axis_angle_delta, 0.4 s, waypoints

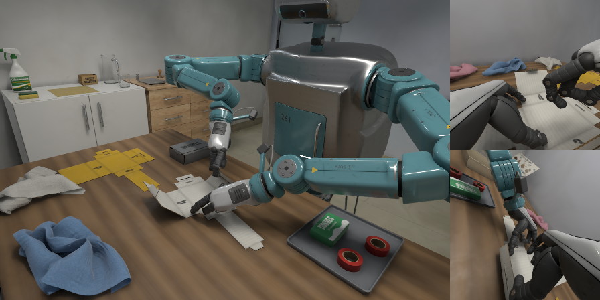R 466 0 58, 6 5 -100, 75 65 8, 31, tips 16 15 107, 16 79 108, 6 44 74. L 529 51 13, -4 -70 -71, -100 7 -1, 52, tips 20 -2 125, 17 -94 126, 6 -44 72. Base. Camera 851 504 408, -57 -72 -40, -79 61 3

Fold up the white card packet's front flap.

right position: 0.8 -2.2 -0.1; rotation: 0.38 0.20 -0.91 8.4; gripper: 3.5; thumb: -0.1 -0.3 0.4; index: -0.1 0.3 0.5; middle: 0.0 0.0 0.0
left position: -0.2 -0.2 0.9; rotation: 0.78 0.47 -0.42 1.1; gripper: 5.6; thumb: -0.5 0.5 -0.1; index: -0.2 -0.2 -0.1; middle: 0.0 0.0 0.2
base: 0.0 0.0 0.0
